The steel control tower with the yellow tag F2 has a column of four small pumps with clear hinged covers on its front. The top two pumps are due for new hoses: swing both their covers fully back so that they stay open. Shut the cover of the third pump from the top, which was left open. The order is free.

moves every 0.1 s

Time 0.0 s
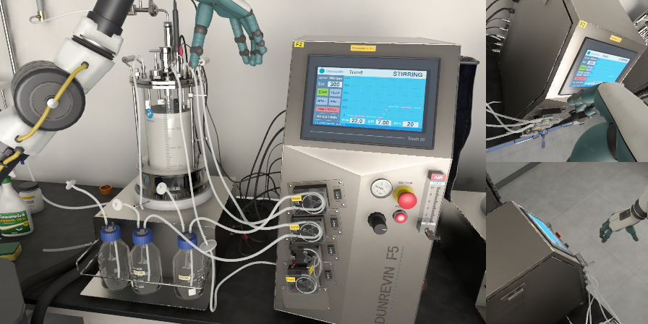C521 R491519417500600500581500559096t515488623i521606624m504606625r487607622l472604602e423530390

R498498500
Rt507504501i500503499m500501500
Rt537527501i501509496m500509499r500504499
Rt558557487i503525486m500522495r499513495l497504497
Rt551582467i505530479m500539482r497528485l494509493
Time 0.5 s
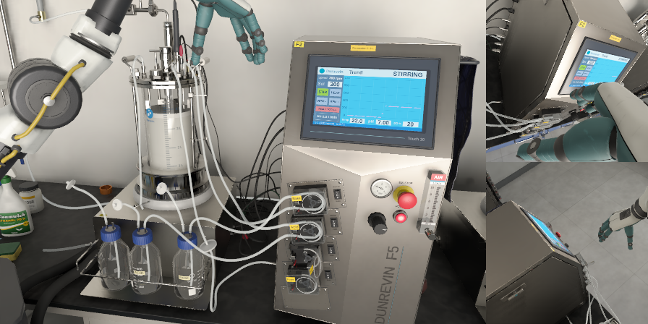C521 R491519417500600500581500559082t564525619i523621617m504622623r487615619l471605602e422529390

Rt511588453i505530475m500535479r496531480l490516486
Rt486562464i503516485m501522484r496522484l491516485
Ri501505495m501507493r498509492l494508492
Rt487510496i501502498m500499501
Rt493498505i501492507m500473518r500488509l499499500
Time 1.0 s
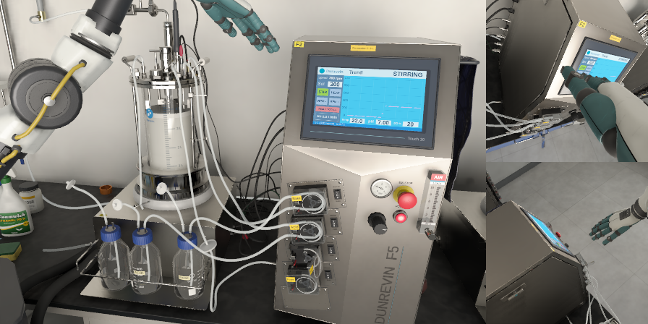C521 R491519417500600500581500559030t561601576i527640601m505650604r483642601l462618592e423529390

Rt491490513i502481515m500417515r503439520l502475513
Rt484483516i502473519m501395474r506402492l511434504
Rt478482512m501422445r507413450l516423471
Rt481488506i500487506r503457439l512449450
Rt491492503l507484462
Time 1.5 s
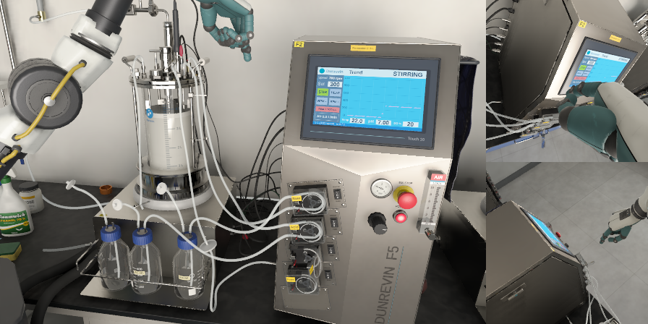C521 R491519417500600500581500559000t534581594i529611621m505540571r490537564l477536564e423529390

Rt498498499m500500493l503500486
Rt500498500m500501494r500500498l501501497
R509506501500501497500l501500498
R526518502499503492500l500500498
R536529502499505489500t499499500l500500498
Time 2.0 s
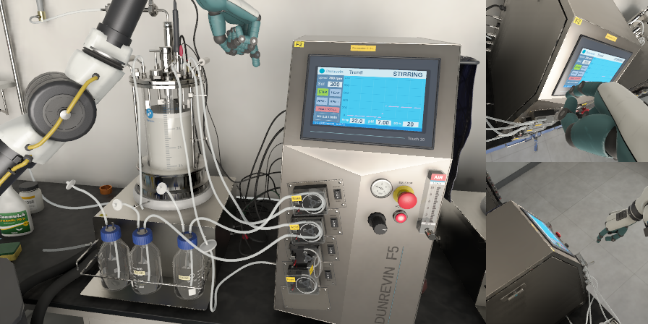C521 R498524417506600499582495557000t533578595i529610621m505541564r490538559l478536556e427535392

R533532501500505488500
R525532499501505488500l500501499
R515533498503505488500l500501499
R509535497504505487500
R504540497506505487500
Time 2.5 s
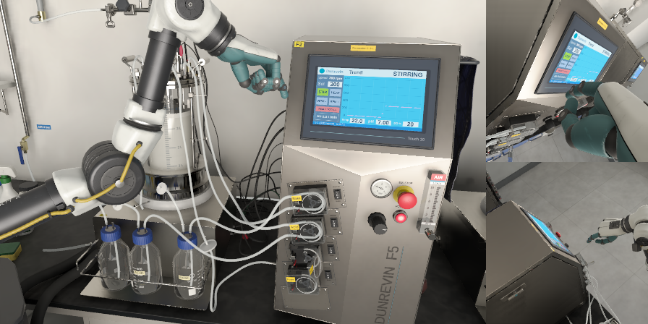C521 R510541416527596502583475549000t532578594i529610621m505541564r490538559l478538555e441566400

R502543497506504486500
R499550497508505485500
R496554497508505485500
R494557497509505485500
R493558497509504484500
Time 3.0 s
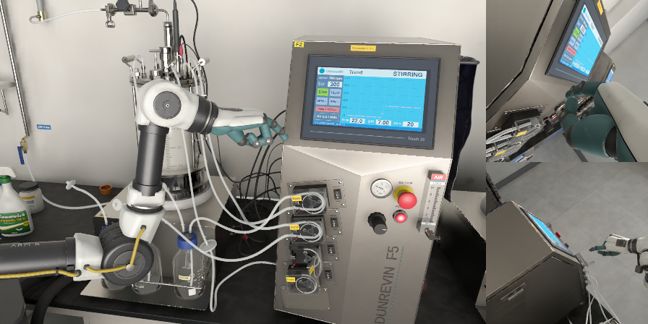C521 R510567415551585511577448537000t532578594i529610621m505541564r490538559l478538555e443608397

R492558497510503484500
R492559496510503485500
R493559496510503485500
R493559496510502486500
R492559497509501487500
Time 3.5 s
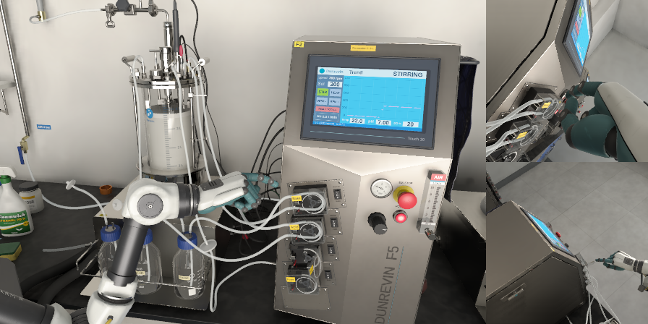C521 R508596413572566522562425523000t532578594i529610621m505541564r490538559l478538555e425647381

R491558497508501488500
R493540499506500492500
R496518500503500496500
hold
R499499501
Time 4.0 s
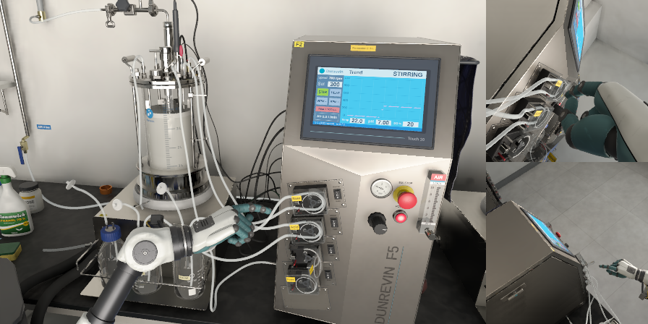C521 R506609413578557525555418517000t532578594i529610621m505541564r490538559l478538555e410661369

R499499501
R502500505500500498500
R511504517502500494500
R520509529503501491500
R527509532503501489500
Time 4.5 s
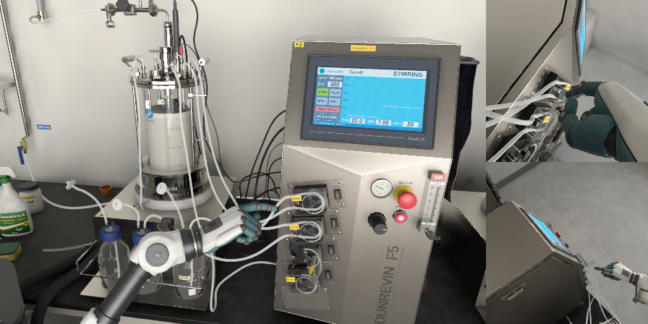C521 R512612420583550526548413515000t532578594i529610621m505541564r490538559l478538555e408661374

R528506527503501490500
R523501514
R515497504
R506496499
hold
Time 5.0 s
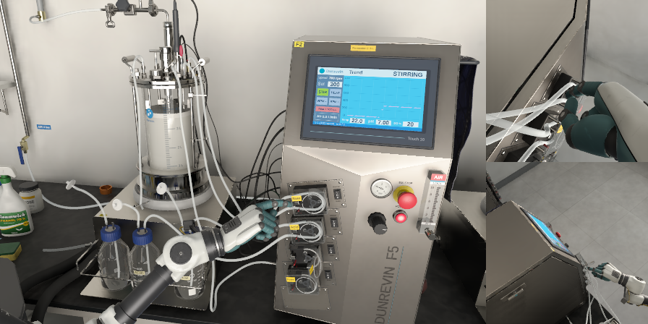C521 R521612425586544526542410513000t532578594i529610621m505541564r490538559l478538555e413658378

hold
Ri500499501
hold
R498497500
R497496500
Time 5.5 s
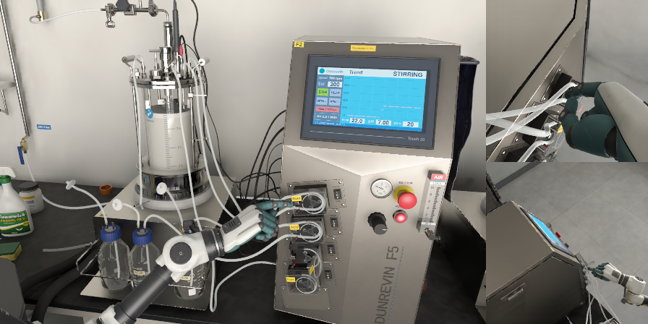C521 R521612425586544526542410513000t532578594i529609622m505541564r490538559l478538555e413658378

hold
hold
R498498501
hold
hold
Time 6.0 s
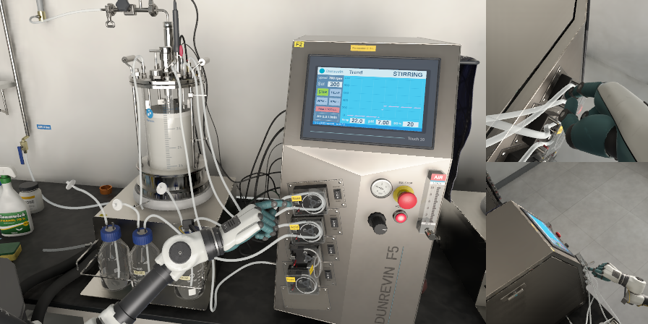C521 R521612425586544526542410513000t532578594i529609622m505541564r490538559l478538555e412658378

R499498498
R500497494
R502496488
R504495481i499501499
R505494472500501500500i497501499
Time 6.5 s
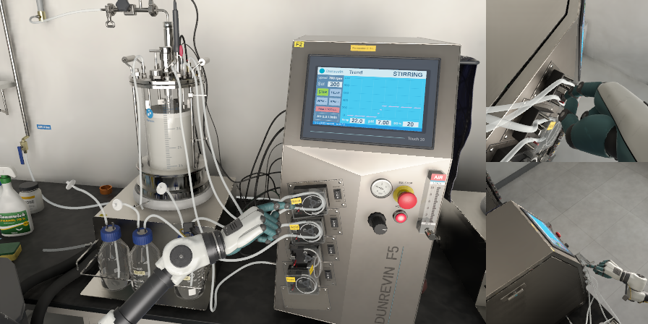C521 R522611420586544526542410513000t532578594i529609622m505541564r490538559l478538555e414658373

R504494466500503501500i499501499
R506493464500505501500
R510492466500505501500
R516491472499505501500
R519491479499506502500
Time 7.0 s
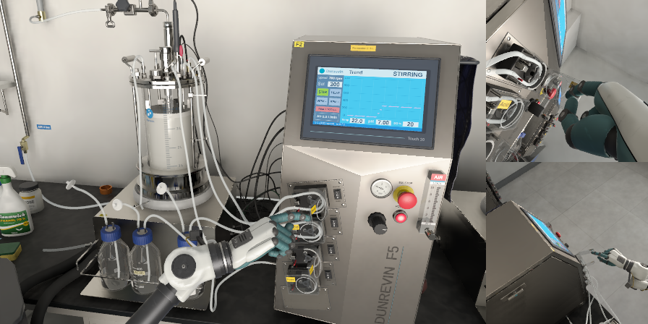C521 R528609403587546520545411510000t532578594i529610621m505541564r490538559l478538555e420655358

R518491487500505502500
R514492494500504501500
R507495498
hold
R500498499500501500500i500500501
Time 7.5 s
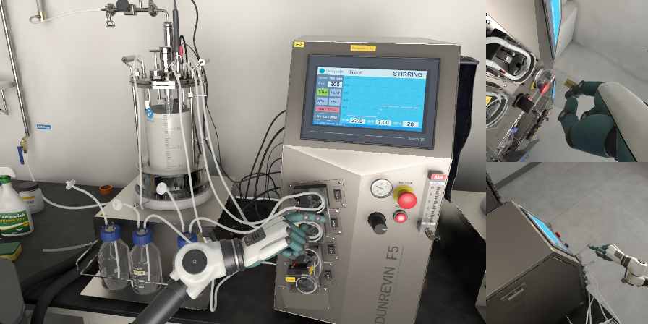C521 R533607401587547516546412508000t532578594i529609621m505541564r490538559l478538555e424652358

R500498500i499500501
Ri499501500
R496501502i498502499
R485508508500498501500
R473515515500497500500i499502499
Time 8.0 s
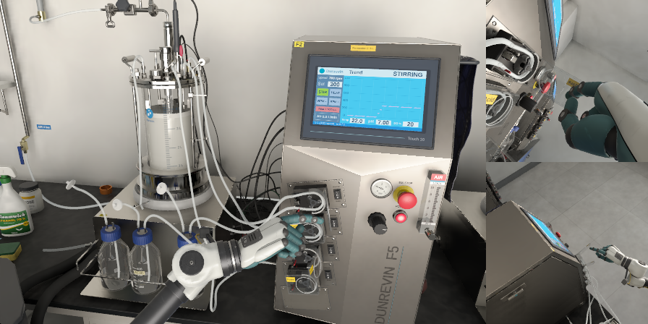C521 R532608401587547516546412508000t532578594i528610621m505541564r490538559l478538555e423653359

R468520520500496500500
R470521522500496500500i501500500
R474523523500496500500
R477525525500496500500
R480525526500496500500
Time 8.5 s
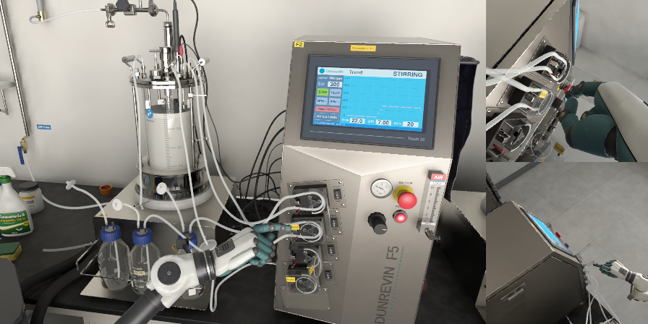C521 R518621414585547522546412512000t532578594i529610621m505541564r490538559l478538555e409661364

R486525528500496500500
R496522529500496500500
R506518527
R513508517
R513500506
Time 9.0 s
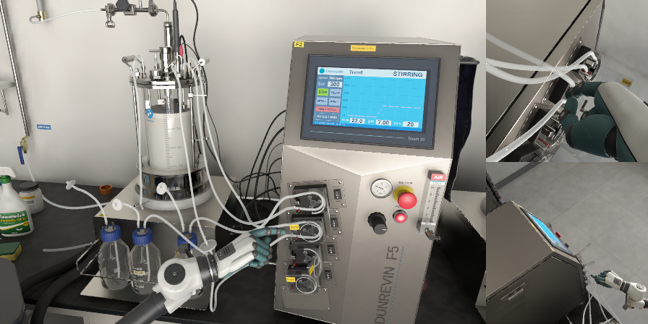C521 R519630425584547526545412513000t532578594i529610621m505541564r490538559l478538555e406663372

R508496500
hold
hold
hold
hold
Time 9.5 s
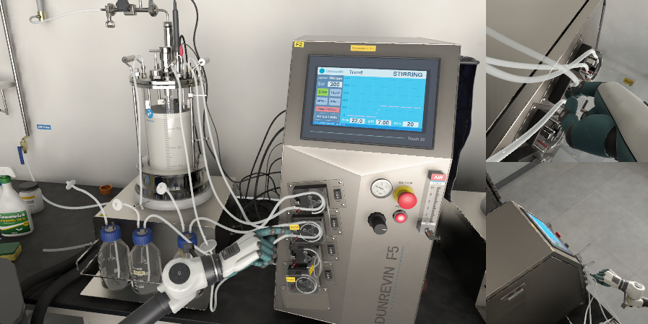C521 R521630425584547526545412514000t532578594i529610621m505541564r490538559l478538555e408662372

R499498497
R500497492
R503496486i499500500
R505495479
R505493469500502502500i497500500
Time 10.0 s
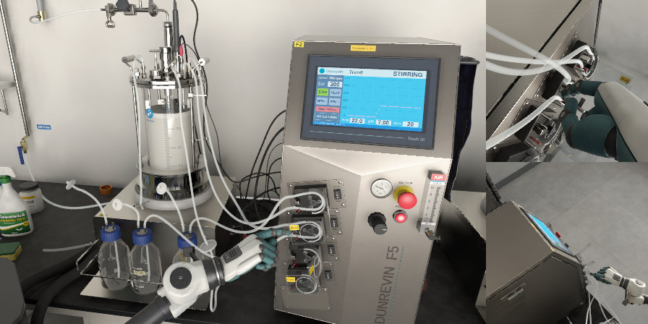C521 R522629420584547526545412515000t532578594i532609621m505541564r490538559l478538555e409662368

R505492460500504504500i493501500
R507491462500505505500i498500500
R511490468499506505500
R515488476499506505500
R517489482498506505500
